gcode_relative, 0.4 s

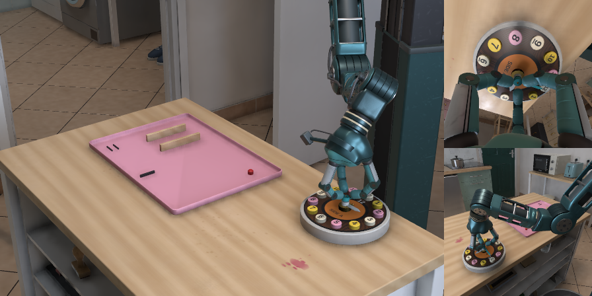R 202 456 61, 0 0 -100, -91 -41 0, 18, tips 0 -18 136, 15 9 137, -15 9 136. Base. Camera 684 1746 860, -15 -88 -45, -98 18 -2

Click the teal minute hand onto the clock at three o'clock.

G91 G1 X-0.5 Y1.0 Z1.1 A0.0 B0.0 C0.0 S5.0
M100 (thumb) 0.0 6.6 -3.7
M100 (index) -9.5 -5.1 -7.0
M100 (middle) 8.9 -4.8 -5.9
